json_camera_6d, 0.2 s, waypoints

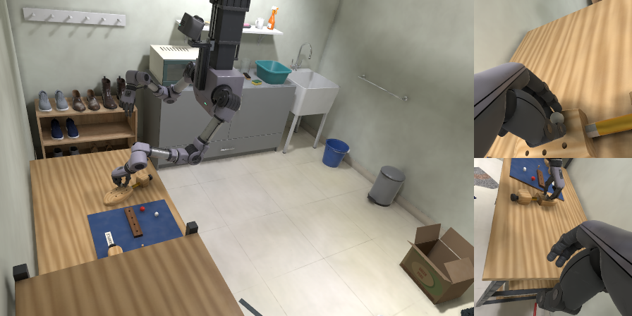R -656 -277 2021, -18 82 54, -2 54 -84, 46, tips 15 16 124, 23 78 125, 5 78 125, -11 41 66, -27 38 60. L -597 134 1708, -17 82 54, 94 31 -16, 15, tips 15 -30 125, 22 -60 126, 5 -59 125, -12 -43 56, -28 -39 52. Base. Camera 1200, 18 -82 -54
{"right": {"position": [-0.656, -0.277, 2.021], "rotation": [0.984, 0.162, 0.077, -0.024, 0.542, -0.840], "gripper": 0.046, "thumb": [0.015, 0.016, 0.124], "index": [0.023, 0.078, 0.125], "middle": [0.005, 0.078, 0.125], "ring": [-0.011, 0.041, 0.066], "little": [-0.027, 0.038, 0.060]}, "left": {"position": [-0.597, 0.134, 1.708], "rotation": [0.302, -0.481, 0.823, 0.937, 0.308, -0.164], "gripper": 0.015, "thumb": [0.015, -0.030, 0.125], "index": [0.022, -0.060, 0.126], "middle": [0.005, -0.059, 0.125], "ring": [-0.012, -0.043, 0.056], "little": [-0.028, -0.039, 0.052]}, "base": [0.000, 0.000, 0.000]}

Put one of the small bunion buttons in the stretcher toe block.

{"right": {"position": [-0.656, -0.277, 2.021], "rotation": [0.984, 0.162, 0.077, -0.024, 0.542, -0.840], "gripper": 0.046, "thumb": [0.015, 0.016, 0.124], "index": [0.023, 0.077, 0.125], "middle": [0.005, 0.078, 0.125], "ring": [-0.012, 0.040, 0.066], "little": [-0.027, 0.038, 0.060]}, "left": {"position": [-0.579, 0.116, 1.681], "rotation": [0.347, -0.464, 0.815, 0.921, 0.331, -0.203], "gripper": 0.028, "thumb": [0.015, -0.023, 0.124], "index": [0.023, -0.069, 0.125], "middle": [0.005, -0.068, 0.125], "ring": [-0.012, -0.041, 0.060], "little": [-0.027, -0.039, 0.055]}, "base": [0.000, 0.000, 0.000]}
